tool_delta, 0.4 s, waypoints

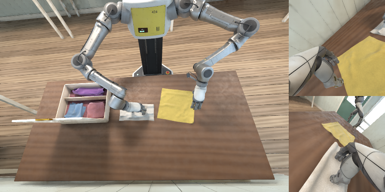R -136 982 366, 0 100 0, 100 0 1, 58, tips 13 14 134, 25 88 135, 7 87 135, -11 88 131. L 252 913 388, 0 100 0, 18 0 98, 53, tips 13 -16 134, 25 -85 135, 6 -85 135, -11 -86 131. Base. Camera 999, -8 89 44, 100 9 0

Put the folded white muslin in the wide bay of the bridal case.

R501499504500500500486t501507500i500492500m500493500r500491500 L500500500500500500501t500500500i500500500m500500500r500500500 B500500500
